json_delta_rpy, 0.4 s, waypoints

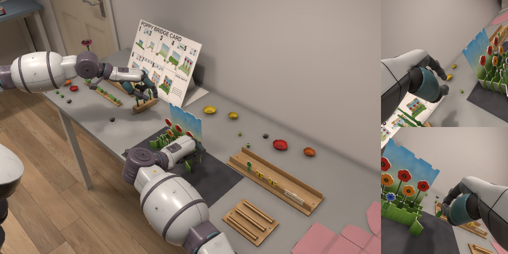R 727 135 96, 51 7 -86, 85 10 51, 0, tips 28 77 141, 30 90 156, 9 55 93. L 721 492 151, 35 -13 -93, -86 34 -38, 0, tips 24 -60 149, 30 -96 155, 8 -54 93. Base. Camera 322 -577 922, 37 67 -64, 85 -52 -4

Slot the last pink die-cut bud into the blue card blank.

{"right": {"position": {"x": -40.9, "y": 77.3, "z": -5.0}, "rotation": {"roll": 0.1, "pitch": -0.5, "yaw": 0.0}, "thumb": {"thumb_x": 0.4, "thumb_y": 4.3, "thumb_z": -2.5}, "index": {"index_x": -0.2, "index_y": -4.3, "index_z": -0.5}, "middle": {"middle_x": 0.0, "middle_y": -0.4, "middle_z": -0.7}}, "left": {"position": {"x": -0.2, "y": -0.1, "z": 0.2}, "rotation": {"roll": -0.1, "pitch": -0.1, "yaw": 0.5}, "thumb": {"thumb_x": 0.2, "thumb_y": -0.5, "thumb_z": 0.0}, "index": {"index_x": 0.0, "index_y": 0.8, "index_z": 0.0}, "middle": {"middle_x": 0.0, "middle_y": 0.1, "middle_z": 0.0}}, "base": {"forward": 0.4, "left": 0.0, "turn_left": 0.0}}
